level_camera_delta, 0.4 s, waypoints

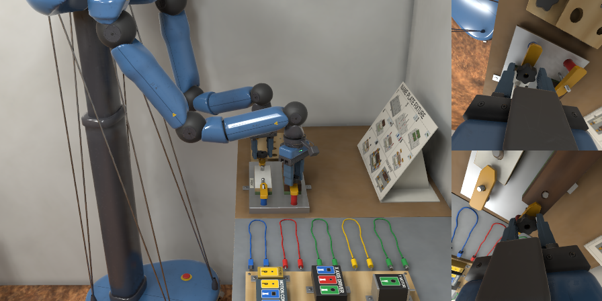R 188 870 1568, 0 100 1, 70 -1 71, 38. L 99 882 1775, 0 100 0, 98 0 19, 45. Base. Camera 964, -1 44 90, 100 3 0

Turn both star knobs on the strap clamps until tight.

R500499501500499500487 L500500500500499500480 B500500500
